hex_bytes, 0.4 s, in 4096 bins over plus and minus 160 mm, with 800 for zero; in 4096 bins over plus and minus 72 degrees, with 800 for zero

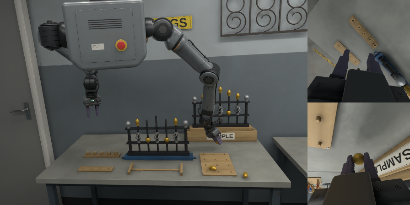R 392 644 1441, 47 85 23, -45 0 90, 26. L -404 395 1391, -9 98 17, 88 0 48, 44. Base. Camera 1468, -1 24 97, 100 6 0

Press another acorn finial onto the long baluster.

9B89AF3908639B68F6FFF800800800800800800890800800800
